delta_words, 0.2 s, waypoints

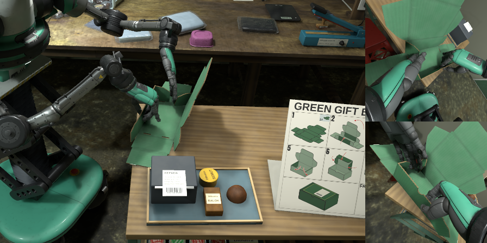R -78 780 970, -3 100 0, 99 3 13, 0, tips 16 37 123, 21 50 125, 4 47 121, -11 43 120, -27 88 110. L -67 739 1094, -70 47 -54, -71 -53 45, 29, tips 55 -104 74, 27 -143 97, 4 -154 102, -17 -145 97, -40 -123 85. Base. Camera 1639, 4 64 77, 100 -6 0

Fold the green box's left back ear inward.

R down 7 away 3 ccw 2 tipleft 1t503530486i497480490m500498499r500500500l500501500 L right 2 down 1 tipaway 0 open 1t500501500i500499499m500499498r500500500l500500500 B500500500
